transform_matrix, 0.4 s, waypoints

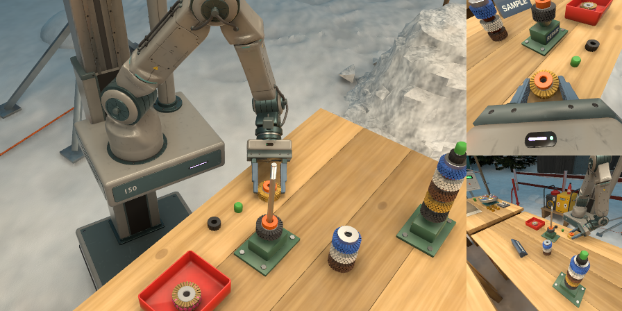R 389 224 18, 71 -40 -58, -49 -87 0, 56. Camera 1070 -262 869, -65 37 -67, 49 87 0
matrix: 0.501 -0.493 0.711 0.389 -0.284 -0.870 -0.404 0.224 0.818 0.001 -0.576 0.018; gripper: 0.056

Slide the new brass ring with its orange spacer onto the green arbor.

matrix: 0.502 -0.491 0.712 0.389 -0.283 -0.871 -0.402 0.224 0.818 0.000 -0.576 0.023; gripper: 0.051
